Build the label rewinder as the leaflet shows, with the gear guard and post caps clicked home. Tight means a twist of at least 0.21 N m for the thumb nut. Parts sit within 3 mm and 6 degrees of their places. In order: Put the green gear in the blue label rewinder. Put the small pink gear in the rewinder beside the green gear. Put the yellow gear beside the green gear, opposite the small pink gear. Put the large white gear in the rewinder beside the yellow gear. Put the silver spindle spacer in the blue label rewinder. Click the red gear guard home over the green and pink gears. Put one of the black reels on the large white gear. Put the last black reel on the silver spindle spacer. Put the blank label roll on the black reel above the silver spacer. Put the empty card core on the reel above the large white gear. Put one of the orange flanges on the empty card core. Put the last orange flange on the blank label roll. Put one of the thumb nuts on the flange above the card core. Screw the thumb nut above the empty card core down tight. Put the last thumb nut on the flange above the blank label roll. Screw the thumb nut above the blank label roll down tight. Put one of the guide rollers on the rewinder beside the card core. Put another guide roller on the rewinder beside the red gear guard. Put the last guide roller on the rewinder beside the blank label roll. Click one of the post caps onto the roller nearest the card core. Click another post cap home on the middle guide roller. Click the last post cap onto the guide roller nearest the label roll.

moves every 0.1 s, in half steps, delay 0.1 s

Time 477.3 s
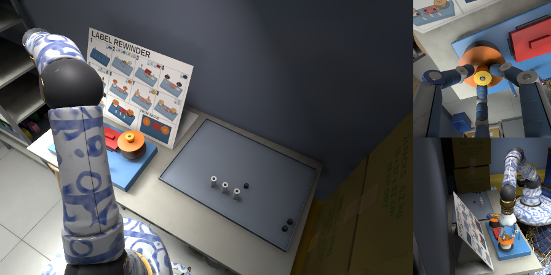C552 R400659395500600500525500403027t500479646i519511646m482510647e448575333

R500498500500500500500t500504500i498499500
Rt500501499i497498498m505498498
Rt500505497i492495496m510494496
R500500500500508500500t500508496i488493494m514492494
R500500500500524500500t500511495i485491492m515491493
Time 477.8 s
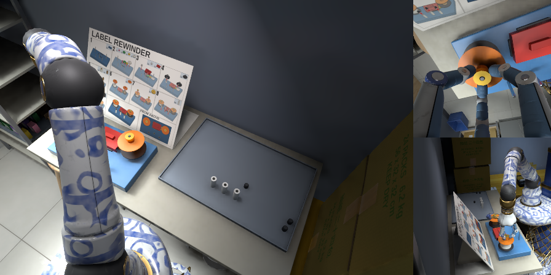C552 R400659394500600500525500403023t500481646i517510646m483510646e448575332

R501500502500552500500t500513494i483490490m517490491
R501500502500584500500t500514493i481489489m517488490
R500498500500606500500t500515493i480489488m519487489
R500498500502614499500t500517492i478487486m521485487
R500498500502614499500t500519490i475486484m523484485
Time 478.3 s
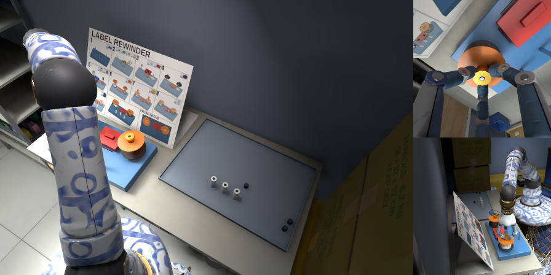C552 R400659394500600500459500409021t500482646i516509646m485510646e444573330

R500498500501614502500i475485483m523484484
R501498502501614502500i475486483
R500498500500614500500e472494486
R500498500500614500500
R500496500500614500500
